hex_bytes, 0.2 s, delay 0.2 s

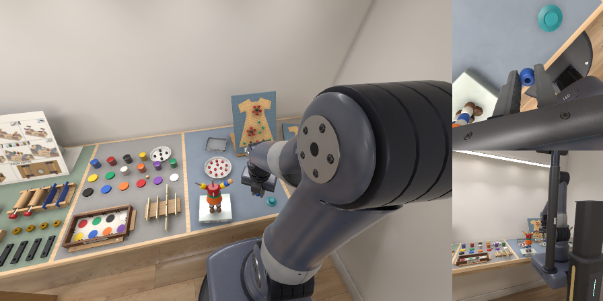R 119 587 319, 10 100 1, 93 -9 -36, 19. Base. Camera 700, 0 74 67, 100 0 0

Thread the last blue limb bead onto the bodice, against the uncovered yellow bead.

79E7E65756D386D7C5E8A800800800
